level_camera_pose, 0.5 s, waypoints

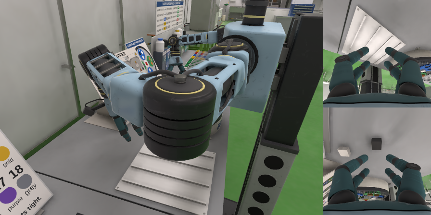R 106 441 1232, 9 94 -34, 96 0 26, 37, tips 19 -27 131, 19 27 131, -19 27 131, -19 -27 131. L -78 347 511, 33 94 10, -30 0 96, 34, tips 19 25 131, 19 -25 131, -19 -25 131, -19 25 131. Base. Camera 503, 1 47 88, 100 -3 0
R526610558509594466596500526037t500500500i500500500m500500500r500500500 L481587378533594510470500596034t500500500i500500500m500500500r500500500 B500500500

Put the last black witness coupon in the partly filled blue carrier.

R526614559509594467597500526037 L480587378533594510470500596034t500501500
